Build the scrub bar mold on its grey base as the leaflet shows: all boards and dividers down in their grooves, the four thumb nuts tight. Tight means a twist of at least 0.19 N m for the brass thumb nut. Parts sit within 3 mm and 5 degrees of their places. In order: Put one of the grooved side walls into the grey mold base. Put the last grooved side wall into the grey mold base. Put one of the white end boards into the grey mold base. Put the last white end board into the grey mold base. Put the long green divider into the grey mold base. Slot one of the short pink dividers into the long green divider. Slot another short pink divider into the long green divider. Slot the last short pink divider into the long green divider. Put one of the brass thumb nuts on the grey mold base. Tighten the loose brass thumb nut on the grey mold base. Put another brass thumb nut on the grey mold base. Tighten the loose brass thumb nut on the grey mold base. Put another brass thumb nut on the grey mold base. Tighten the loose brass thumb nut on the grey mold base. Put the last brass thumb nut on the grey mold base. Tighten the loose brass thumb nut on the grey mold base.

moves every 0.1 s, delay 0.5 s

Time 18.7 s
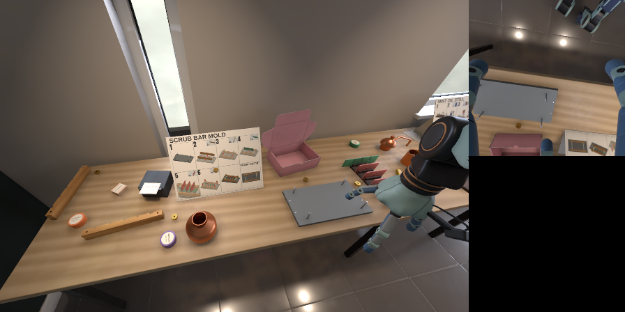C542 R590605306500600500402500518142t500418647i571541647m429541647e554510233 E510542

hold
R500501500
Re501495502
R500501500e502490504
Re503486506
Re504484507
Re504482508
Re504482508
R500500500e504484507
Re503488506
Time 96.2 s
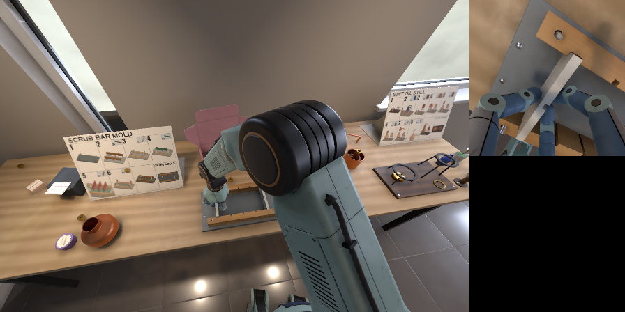C550 R482674330497600498599503517011t500485646i511507645m490506645e517542290 E508550

R500500500t500508496
hold
hold
hold
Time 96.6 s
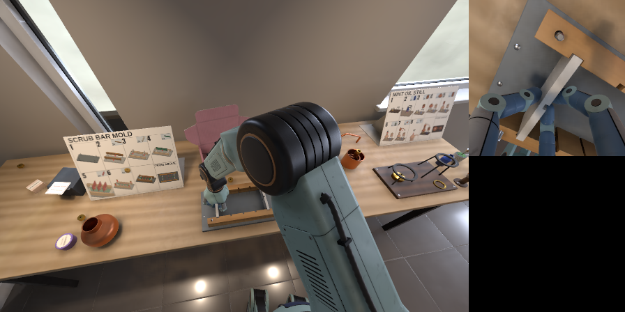C550 R482676330497600499599503517011t500485646i511507645m490506645e517543291 E508550

hold
hold
Rt500506497m500496498
Rt500503499i500498500m500498500
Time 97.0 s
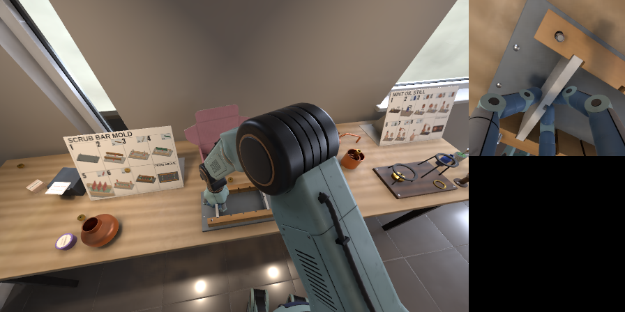C550 R482676330497600499599503517011t500485646i511507645m490507644e517543291 E508550

Rt500499500i501500500m499500500
Rt500498500i502501500m498501500
Rt500496500i505502500m496502500
Rt500489500i512506501m488506501
Rt500491500i512506501m488506501
Ri508504501m492504501
Rm496502501
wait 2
R500490499
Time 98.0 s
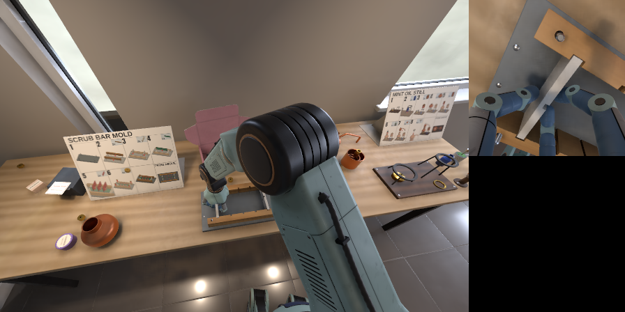C550 R482676330497600499599503517022t500479646i516510645m485509645e517543291 E508550

R500478500500499500500t500499500m499500500
R504468503500492500500
R510463506500485500500
R523474515500483499500
R535489523500483499500
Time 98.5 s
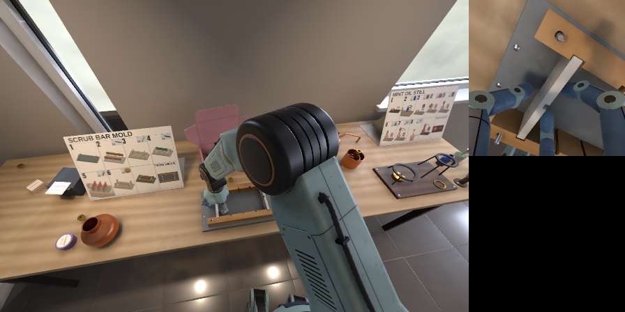C550 R482676330497600499599503517038t500473646i523513646m477514646e517543291 E508550

R540498527500483500500
R541500527500483500500
R541501527500482499500
R541501527500482499500
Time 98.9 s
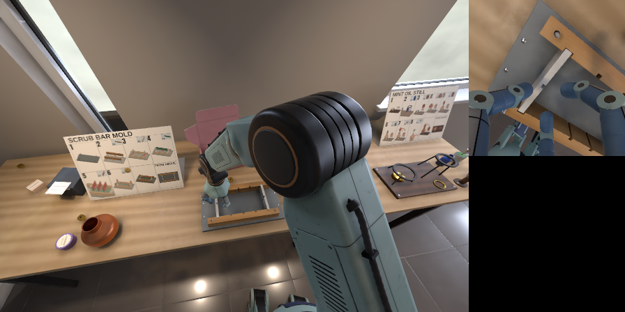C550 R484663332497600499596503529039t500472646i523513646m476514646e521536286 E508550

R542501527500482499500
R541501527501483500500
R541501527501483500500
R541500527501482499500
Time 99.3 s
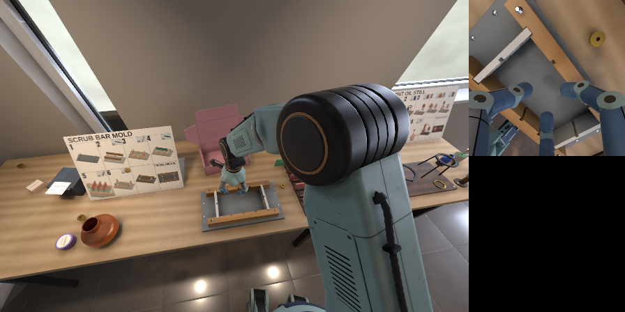C550 R501661342498600498585503552039t500472646i523513646m476514646e530535289 E508550

R541500527501482499500
R541501527501482499500
R541501527501483499500
R541501527500483500500
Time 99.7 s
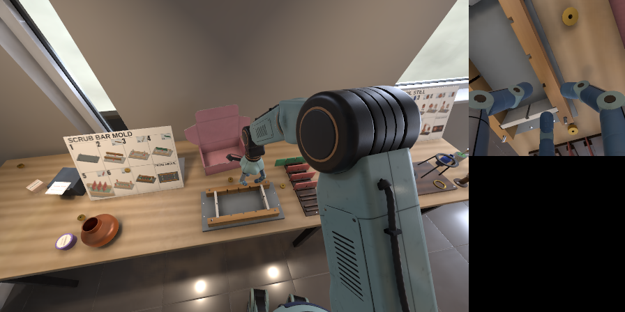C550 R519661354499600498568502573039t500472646i523513646m476514646e538538295 E508550

R541501527500482500500
R541501526501482500500
R541501527501483500500
R541501527501483499500
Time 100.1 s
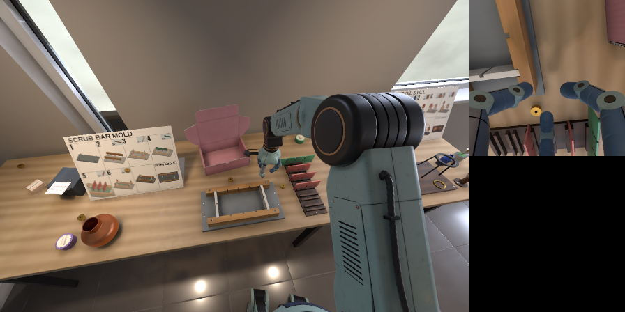C550 R537661366499600499546501589039t500472646i523513646m476514646e546543300 E508550

R540501526501483499500
R539501525501483500500
R532501521501487500500
R523501515501491500500
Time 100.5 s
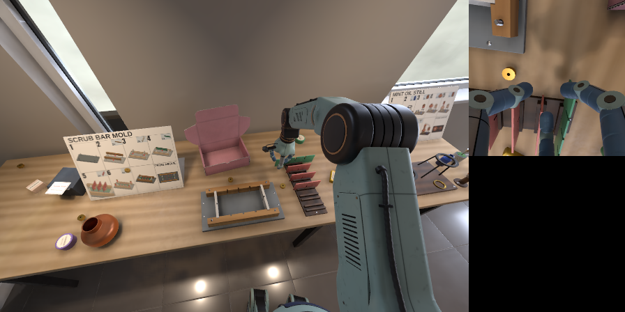C550 R556662378499600499520501598039t500472646i523513646m476514646e555551305 E508550

R511500507500495499500
R503500502500498499500
hold
hold
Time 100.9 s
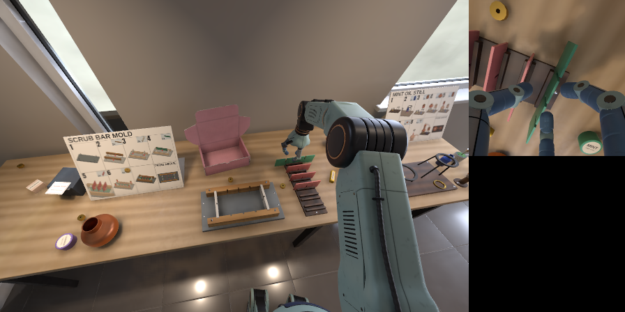C550 R573662390500600499494501600039t500472646i523513646m476514646e563564311 E508550

R499507500
R498516500500499500500
R498521500
R499522501
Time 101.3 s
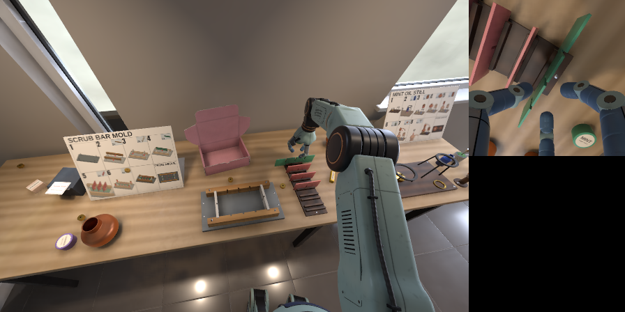C550 R580662394500600500485500599039t500472646i523513646m476514646e566570313 E508550

R499519500
R499516500
R500510500501499500500
hold
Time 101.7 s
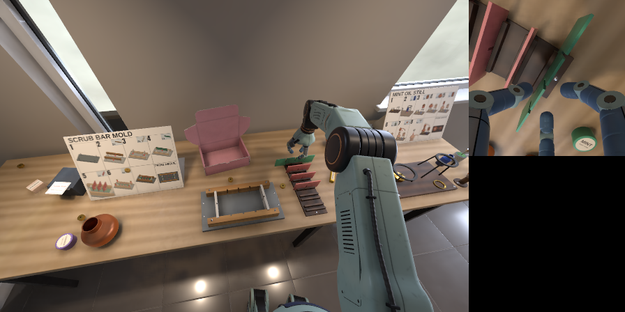C550 R579665394500600500484500599039t500472646i523513646m476514646e566571314 E508550

hold
Rt500504500i497498500m504498500
hold
Rt500504500i496498500m504498500
